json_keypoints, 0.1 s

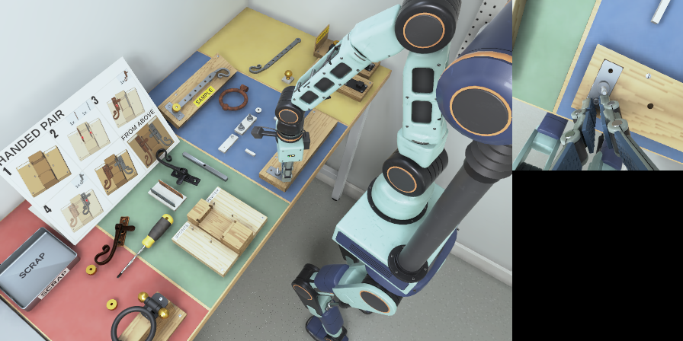R 310 92 43, -1 0 -100, 72 -70 0, 8. Base. Camera -68 633 1045, 37 -41 -83, -74 -67 -1
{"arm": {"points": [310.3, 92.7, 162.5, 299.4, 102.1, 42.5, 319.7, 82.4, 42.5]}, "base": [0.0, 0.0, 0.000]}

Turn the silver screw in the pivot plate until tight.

{"arm": {"points": [310.6, 95.1, 160.5, 306.5, 104.6, 40.5, 312.9, 85.7, 40.5]}, "base": [0.0, 0.1, 0.000]}
